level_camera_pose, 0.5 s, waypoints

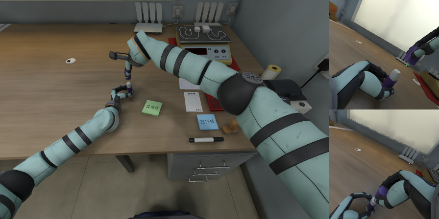R -151 360 467, -38 92 -6, -13 0 99, 18, tips 13 23 104, 18 53 105, 3 54 105. L -163 455 470, 66 23 71, 73 0 -68, 20, tips 13 -21 105, 18 -53 106, 4 -54 105. Camera 499, 1 79 61, 100 -1 0
R462590367462592494487500599018t500500500i500500500m500500500 L459614368566523571573500432020t500500500i500500500m500500500

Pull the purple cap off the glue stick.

R480595354465593491474500597003t502521493i499487495m500493497 L459614367566522572574500433035t500508500i500488500m500490500
